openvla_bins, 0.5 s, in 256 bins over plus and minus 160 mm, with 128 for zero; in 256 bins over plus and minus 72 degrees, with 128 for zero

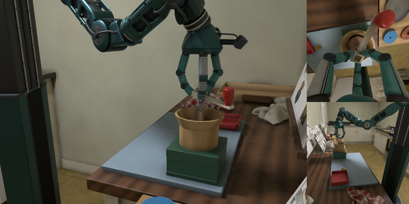R 115 -27 654, 1 96 26, -89 13 -43, 26, tips 0 -19 151, 19 11 152, -20 12 151. Base. Camera 380, -2 -96 -27

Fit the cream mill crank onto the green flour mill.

126 133 130 123 130 120 20 128 128 128 128 129 127 128 128 128 128 128 128
